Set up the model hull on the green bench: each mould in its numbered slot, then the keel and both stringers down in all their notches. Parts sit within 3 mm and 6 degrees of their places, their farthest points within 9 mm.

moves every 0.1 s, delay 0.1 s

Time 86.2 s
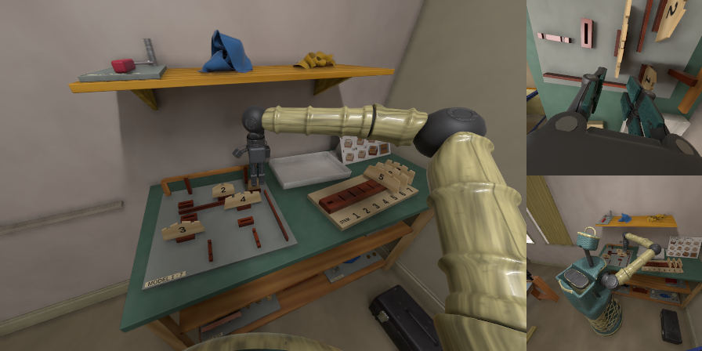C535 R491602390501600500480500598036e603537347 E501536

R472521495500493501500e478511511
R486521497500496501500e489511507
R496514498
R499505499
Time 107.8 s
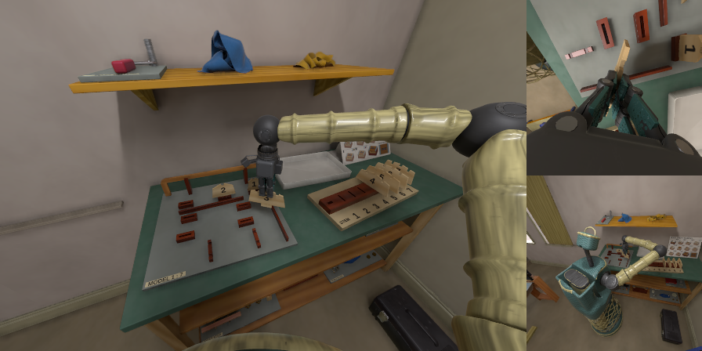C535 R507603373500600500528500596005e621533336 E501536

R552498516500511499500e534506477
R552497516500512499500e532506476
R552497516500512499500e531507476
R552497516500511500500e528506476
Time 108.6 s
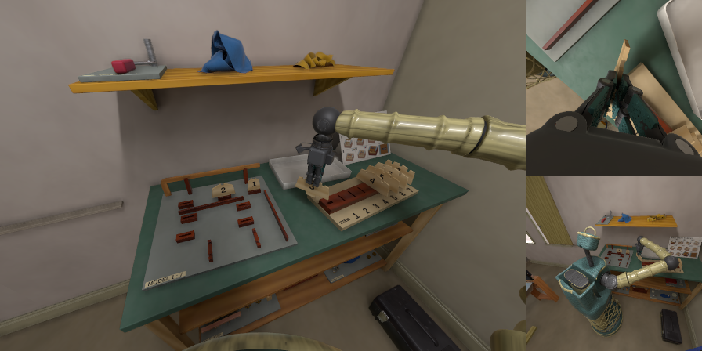C535 R552601387500600500559500581005e649539315 E501536

R552496516500511499500e519507480
R552497516500512499500e517507481
R552497517500512500500e516508482
R551498516500511500500e513506484
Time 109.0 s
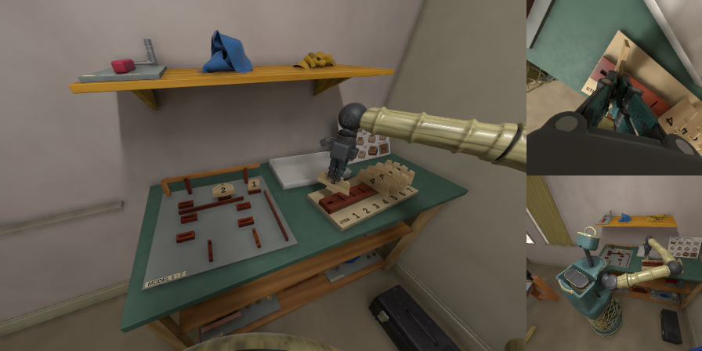C535 R575600394500600499572501569005e658542306 E501536

R551499516501511499500e511505486
R551500516501512499500e510507488
R550504516500511499500e509507489
R545511514500510499500e507509493
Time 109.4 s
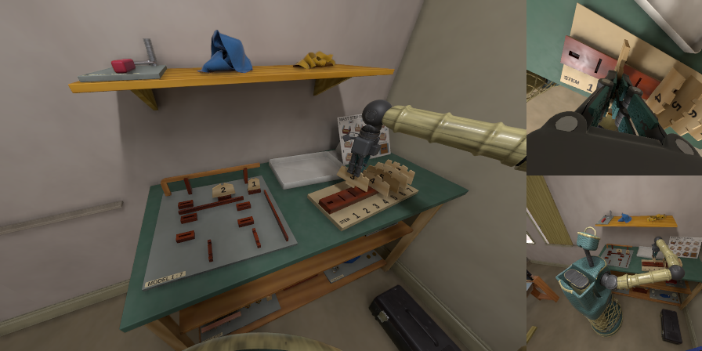C535 R598599402499600500583501555005e663545300 E501536

R536518511500508499500
R522520507501505499500
R509518504501502499500
R501510501
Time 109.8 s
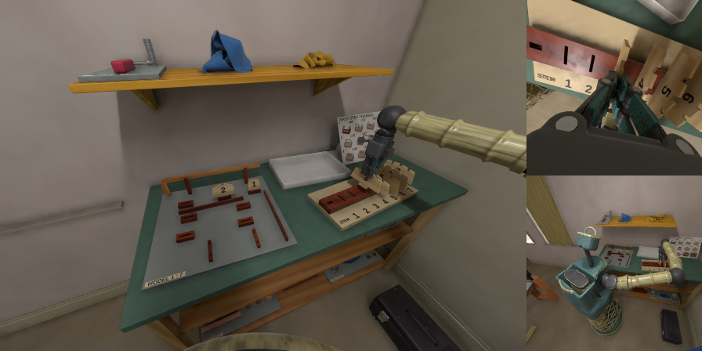C535 R614606407500600500589501545005e665549297 E501536

R498503500
hold
hold
hold
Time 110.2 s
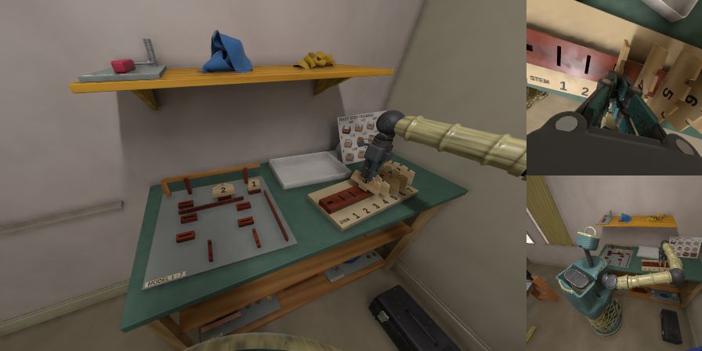C535 R615609407500600500589500545005e666550298 E501536

hold
R498499500
hold
R498499500
hold
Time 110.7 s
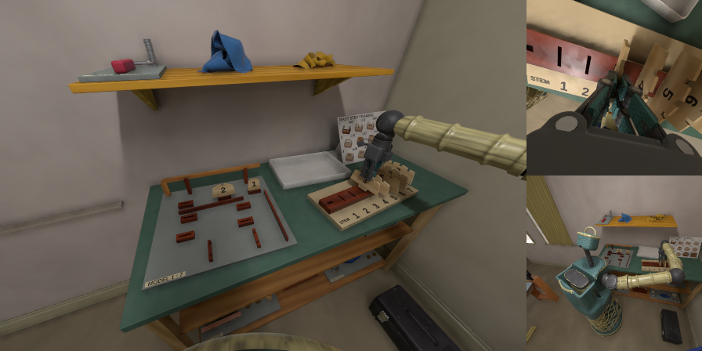C535 R614609407500600500589500545005e666550298 E501536

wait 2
R499500499500501500500
R499501499
R499502500
R500504500
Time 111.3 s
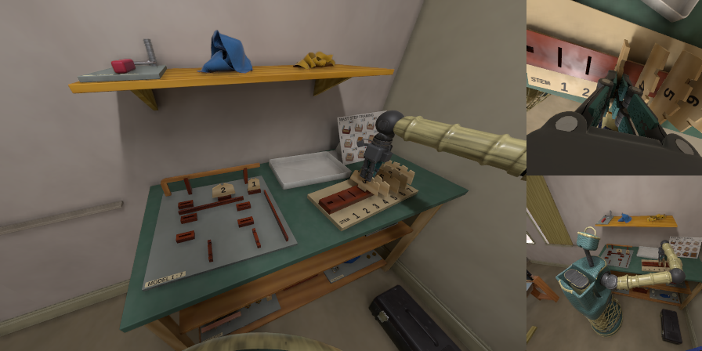C535 R614609407500600500590500544005e666550298 E501536

R500505500
R499505500
R499505500
R499505499
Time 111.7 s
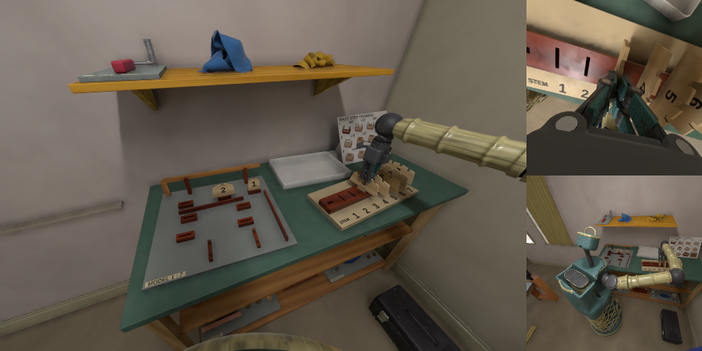C535 R614612407500600500590500544005e666550298 E501536

R499506499
R499507500
R499507500499500501500
R499507500
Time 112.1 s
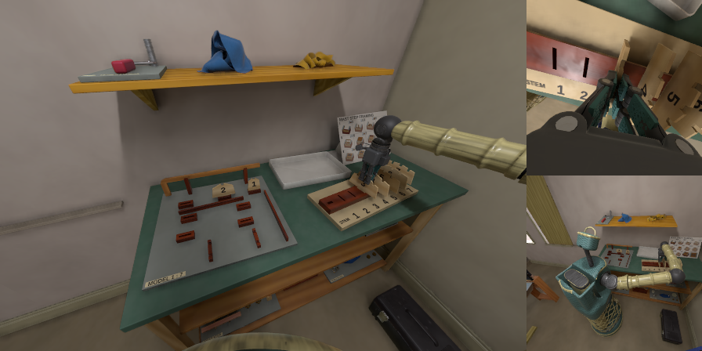C535 R614614407500600500590500544005e666551298 E501536

R499507499
R499507499
R499509499e502507499
R500512499
